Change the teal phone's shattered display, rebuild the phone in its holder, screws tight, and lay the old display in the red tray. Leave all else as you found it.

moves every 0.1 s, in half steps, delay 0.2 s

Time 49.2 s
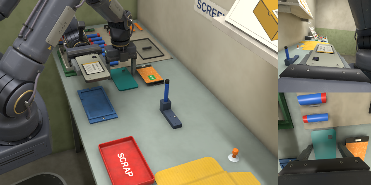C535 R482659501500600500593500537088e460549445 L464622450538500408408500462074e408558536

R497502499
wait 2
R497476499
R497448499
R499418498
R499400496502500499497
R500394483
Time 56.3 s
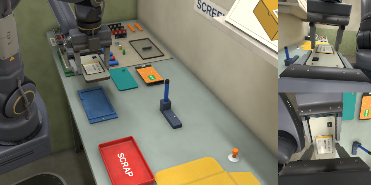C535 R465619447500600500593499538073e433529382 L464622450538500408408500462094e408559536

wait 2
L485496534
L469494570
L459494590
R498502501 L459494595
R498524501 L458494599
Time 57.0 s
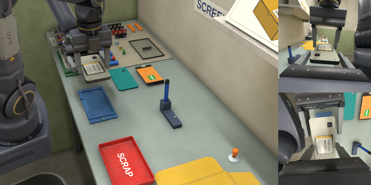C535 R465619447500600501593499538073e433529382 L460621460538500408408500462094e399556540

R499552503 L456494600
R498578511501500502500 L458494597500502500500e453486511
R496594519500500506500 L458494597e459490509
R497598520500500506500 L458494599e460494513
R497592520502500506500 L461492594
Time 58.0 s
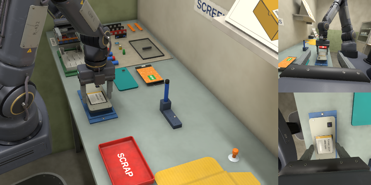C535 R465653452495600501593504538073e451532409 L440618507538500407407500462094e378552547

R499500498501500502500e501502502
R504498499e502502499
R506498498
R503498497
R503498497 L499500498
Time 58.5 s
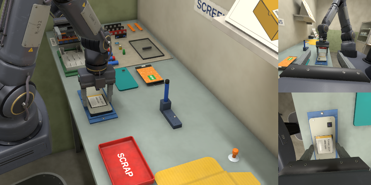C535 R465655452494600501593505537073e451532410 L440618507538500407407500462094e378552547

R504500499500500496500
R502502499499500492500
R502504499501498491500
R500504500502498493500
R500502500500500496500
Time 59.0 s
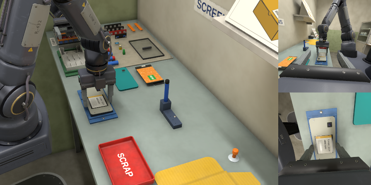C535 R465655452497600500593502537073e450532411 L440618507538500407407500462094e378552548

R498500501
R498500501
hold
hold
R498500501500500500510
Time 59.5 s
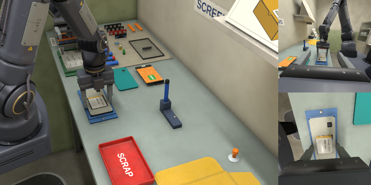C535 R465656452500600500593500537073e450532411 L440618507538500407407500462094e378552548

hold
hold
hold
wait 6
R500500496
hold
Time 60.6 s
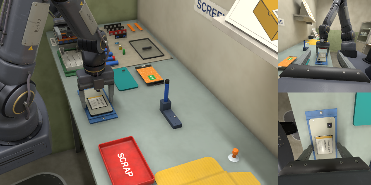C535 R465656452500600500593500537083e450532412 L440618507538500407407500462094e378552548

R499498498
hold
hold
R499490498
R499478498500500500497
R507460497500506500500
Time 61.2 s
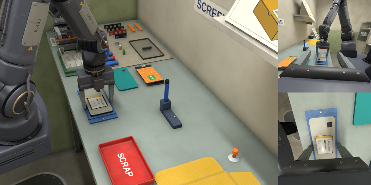C535 R465655452500600500593500537083e449532411 L440618508538500407407500462094e378552548

R520442497500518500500
R537428497500536500500
R555418494500552500493
R566420492500560500500
R572424492500564500493
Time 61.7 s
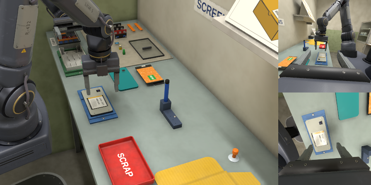C535 R474638452500600501599500512073e443529399 L440618507538500407407500462094e378552548

R583440492500570500500
R595454492500576500493
R602476492500578500500
R603492491500578500493
R603500491500578500500
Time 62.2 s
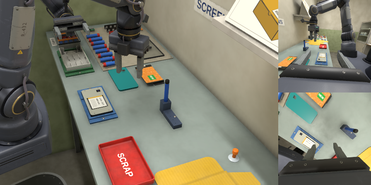C535 R498624450500600501584500446059e446530402 L440618507538500407407500462094e378552548

R597502491499572498493
R576502493499556498500
R552502495500538500493
R525500497500520500500
R506498498499506498495
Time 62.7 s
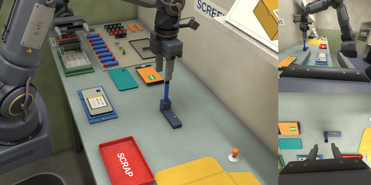C535 R521624448500600500540500408038e457536414 L440618507538500407407500462094e378552548

hold
hold
hold
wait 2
R499518498
R497538499
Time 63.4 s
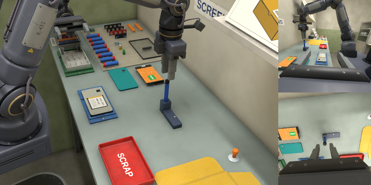C535 R522624448500600500537500407033e457536414 L440618507538500407407500462094e378552548

R497552499
R499558498
R499560498502500499500
R499558498
R499546498
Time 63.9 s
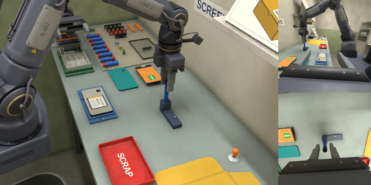C535 R522639448500600500537500407033e462539417 L440618507538500407407500462094e378552548

R497534499
R497518499
hold
hold
R497498499500500500467
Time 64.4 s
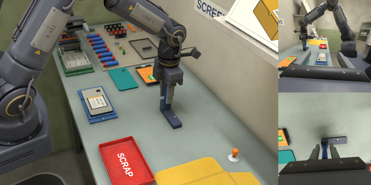C535 R522647448500600500537500407033e465542419 L440618507538500407407500462094e378552548

hold
hold
hold
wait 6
R499490498
R499480498
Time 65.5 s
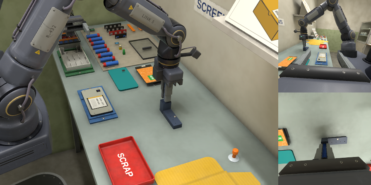C535 R522647448500600500537500407012e465542419 L440618507538500407407500462094e378552548

R499470498
R499462498
R497456499
R496458500500504500500
R482474498500520500500
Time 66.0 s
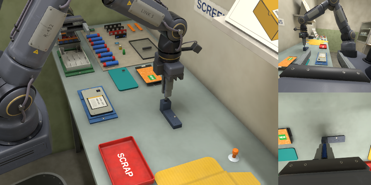C535 R522639448500600500537500407012e462539417 L440618507538500407407500462094e378552548

R464492494500540500500e472484504
R441502492500564500500
R424504490500586500500
R415504489500598500500
R415504489501600502500
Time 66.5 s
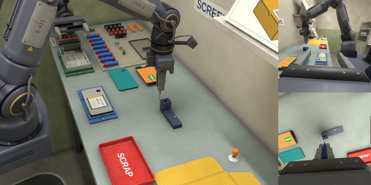C535 R512636447500600500499500400012e452533416 L440618507538500407407500462094e378552548

R412506488501602502500
R415506489501600502500
R410508489500596500500
R415512489500584500500
R433512491501562502500e460490496
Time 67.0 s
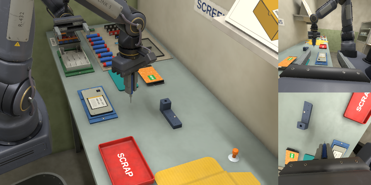C535 R489637444500600501418501442012e437527411 L440618507538500407407500462094e378552548

R455510494501536502500e475494501
R477506496498516501500
hold
hold
R499498498
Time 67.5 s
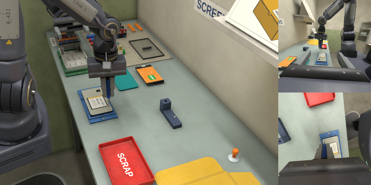C535 R475640443500600500402500479012e430526411 L440618507538500407407500462094e378552548

hold
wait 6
R497504497
R497508497
R499508498
R499508498
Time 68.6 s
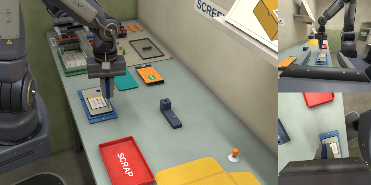C535 R475641443500600500402500479012e431526411 L440618507538500407407500462094e378552548

R499508498
R499506498502492499500
R497504499502454499500
R497502499500410500500
R497502499500390500500
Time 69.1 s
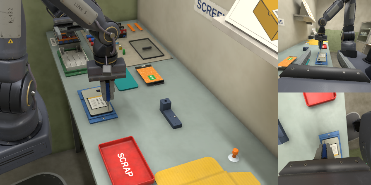C535 R475643443500600500406500465012e432526411 L440618507538500407407500462094e378552548

R499502498500386500500
R499502496501386502500
R497502497501388502500
R497502497500386500500
R497502497500386500500
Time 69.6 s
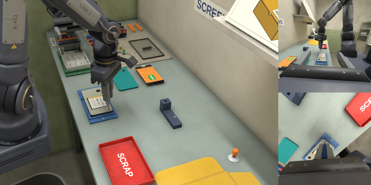C535 R475643443500600500484500401012e438527404 L440618507538500407407500462094e378552548

R497502497500386500500
R497502497500386500500
R497502497500384500500
R499502496500388500500
R499502498498386501500
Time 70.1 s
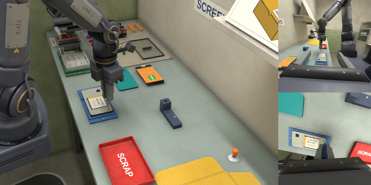C535 R475643443500600501579500438012e441528399 L440618507538500407407500462094e378552548

R499502498498388501500
R499502496500386500500
R499502496502388499500
R497502497499386498500
R497502499499388498500
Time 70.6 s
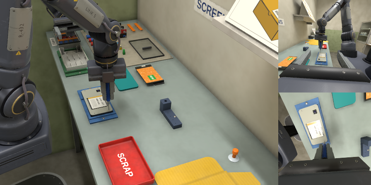C535 R475643443500600501591500541012e443529396 L440618507538500407407500462094e378552548

R499502498500386500500
R499502498500386500500
R499502498500384500500e504502500
R499502498500396500500
R499502498499436498500
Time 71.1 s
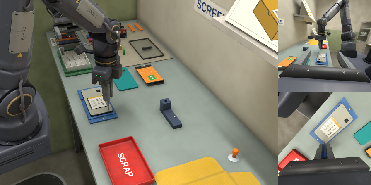C535 R475643443500600500508500600012e445530395 L440618507538500407407500462094e378552548

hold
R499502496502494499500
hold
R499502498500500500500
hold
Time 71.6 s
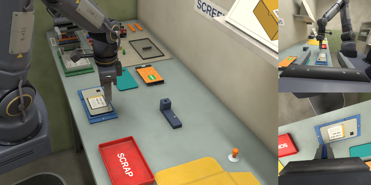C535 R475643443500600501479499598012e445530394 L440618507538500407407500462094e378552548

R499500498
R499496498500508500500
R499496498500548500500
R499496498500590500500
R497498499500608500500
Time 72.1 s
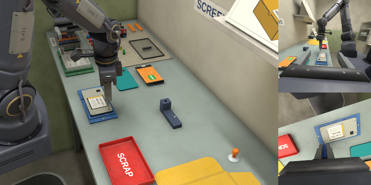C535 R475642443500600500495500600012e445530394 L440618507538500407407500462094e378552548

R497498499500610500500
R499498498500610500500
R499500498500612500500
R499500498500612500500
R497498499500612500500
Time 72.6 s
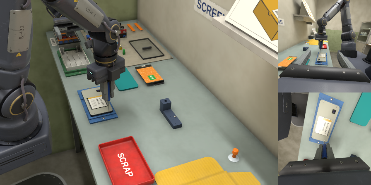C535 R475642442500600500584500554012e443529396 L440618507538500407407500462094e378552548

R497498499500610500500
R499500498500612500500
R499500498501612502500e491496516
R497498499501610502500
R497498499500614500500
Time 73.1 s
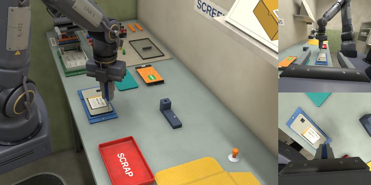C535 R475642442500600500588500452012e441529398 L440618507538500407407500462094e378552548

R499500498500612500500
R499500498500612500500
R499498498500612500500
R497498499500612500500
R497500499500614500500
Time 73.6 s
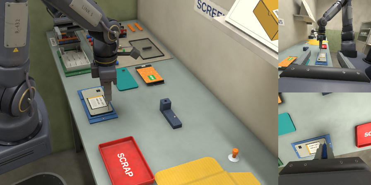C535 R475642442500600500501500400012e439528401 L440618507538500407407500462094e378552548

R499500498500612500500e485496527
R500498500500614500500
R498498501500614500500
R499500498500604500500
R499504498500562500500
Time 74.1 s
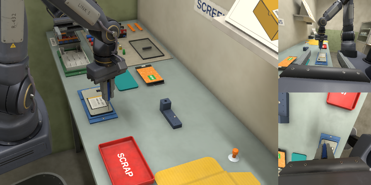C535 R475642443500600500412500453012e435527408 L440618507538500407407500462094e378552548

R499506498500514500500
R499504498500456500500
R497504497500410500500
R497504497502390499500
R497504497502384499500
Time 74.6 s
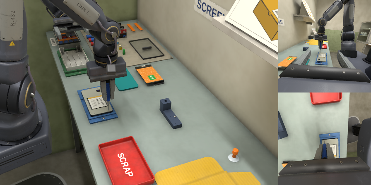C535 R475643443500600500414500448012e435527408 L440618507538500407407500462094e378552548

R499504496500384500500
R499504498498384501500
R497504497500384500500
R497504497500382500500
R499504496500384500500
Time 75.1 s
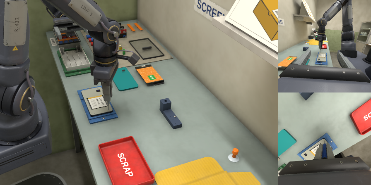C535 R475643443500600500504500400012e439528401 L440618508538500407407500462094e378552548

R499504496500384500500
R499504496500384500500
R497504497498384501500
R497504497497386499500
R499504496500386500500
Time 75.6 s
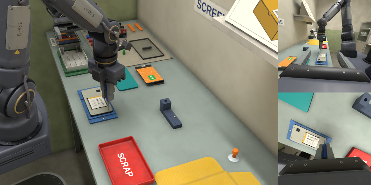C535 R475643443500600500590500457012e442529398 L440618507538500407407500462094e378552548

R499504496500386500500
R499504496500384500500
R499504496500386500500
R499504496499384498500
R499504496499382498500
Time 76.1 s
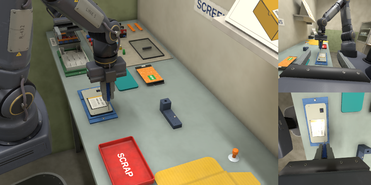C535 R475643443500600501582500557012e444530395 L440618507538500407407500462094e378552548

R499504498500386500500
R499504498500386500500
R499504498499392498500
R499504496499434498500
R499504496500476500500
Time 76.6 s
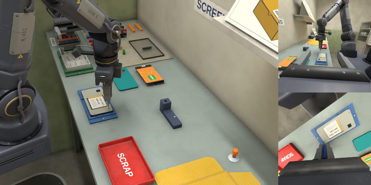C535 R475643443500600500490500600012e446531393 L440618507538500407407500462094e378552548

hold
hold
R499500496
R499496496500506500500
R499496498500544500500e492496507
R499496498500588500500
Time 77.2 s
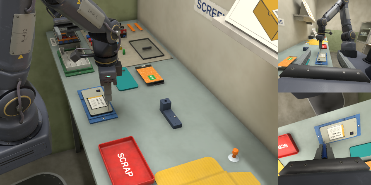C535 R475643442500600500482500598012e446531393 L440618507538500407407500462094e378552548

R499498498500608500500
R499498498500614500500
R497498499500612500500
R497500499500614500500
R499500498498614501500
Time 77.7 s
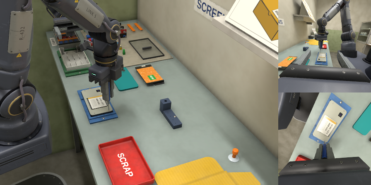C535 R475642442500600500570500571012e444530395 L440618507538500407407500462094e378552548

R499498498498614501500
R497498499500610500500
R497500499500612500500
R499500498500612500500
R500498500500612500500
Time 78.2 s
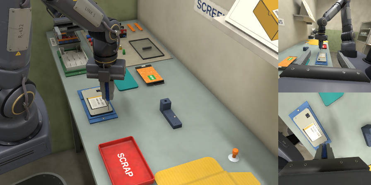C535 R475642442500600500596500472012e442529397 L440618507538500407407500462094e378552548

R497498499500612500500
R497500499500612500500e489494515
R499500498500614500500
R500498500500614500500
R497498499500612500500
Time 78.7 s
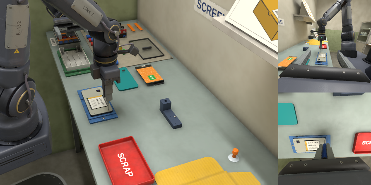C535 R475642442500600500521500402012e440528400 L440618507538500407407500462094e378552548

R497500499500614500500
R499500498500614500500
R499498498499612498500
R499498498499612498500
R497500499500604500500
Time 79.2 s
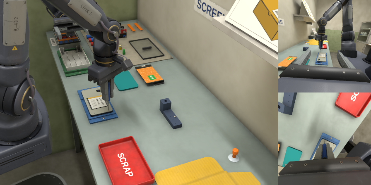C535 R475642442500600500425500434012e437527404 L440618507538500407407500462094e378552548

R500504500502566499500
R500506500502514499500
R499504496500456500500
R497504497500410500500
R497504497500390500500
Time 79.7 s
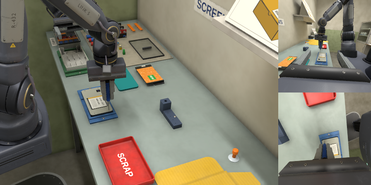C535 R475643443500600500406500465012e436527406 L440618507538500407407500462094e378552548

R497504497500386500500
R497504497500384500500
R497504497498386501500
R497504497498382501500
R499504496500384500500
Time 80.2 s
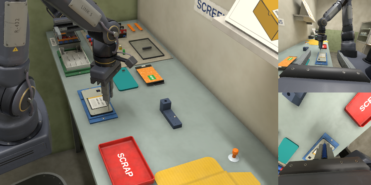C535 R475643443501600500483500401012e440528401 L440618507538500407407500462094e378552548

R499504496500386500500
R499504496498382501500
R499504496498384501500
R499504496500386500500
R499504496500386500500
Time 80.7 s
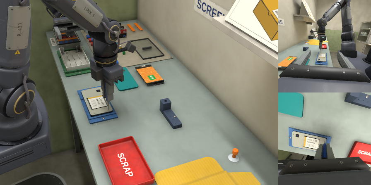C535 R475643443500600500579500439012e442529397 L440618507538500407407500462094e378552548

R499504496499384498500
R499504496499386498500
R499504496499384498500
R499504496500384500500
R499504496498384501500
